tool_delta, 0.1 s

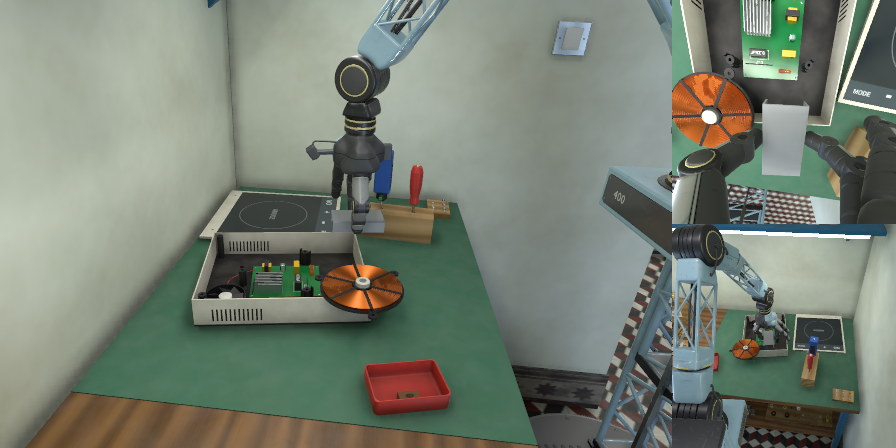R 55 398 888, 1 100 4, -9 -4 99, 51, tips 0 -39 175, 30 108 169, 0 36 178, -30 108 169. Base. Camera 557, 2 43 90, 100 -4 0

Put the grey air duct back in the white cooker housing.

R554479498499500500485t500504499i500500500m500495499r500500500 B500500500
